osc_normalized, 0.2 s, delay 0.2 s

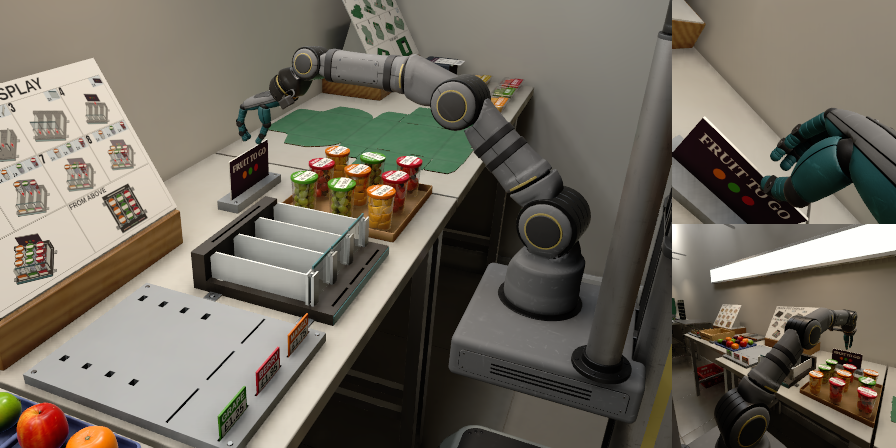R 695 -51 935, 16 1 -99, 99 3 16, 16, tips 13 25 104, 18 54 105, 3 54 105. Base. Camera -15 1096 1401, 36 -82 -45, -91 -41 2

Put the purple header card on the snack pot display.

[-0.003, -0.006, 0.004, 0.000, 0.000, 0.000, 0.59, 0.000, 0.000, 0.000, 0.000, 0.000, 0.000, 0.000, 0.000, 0.000, 0.000, 0.000, 0.000]
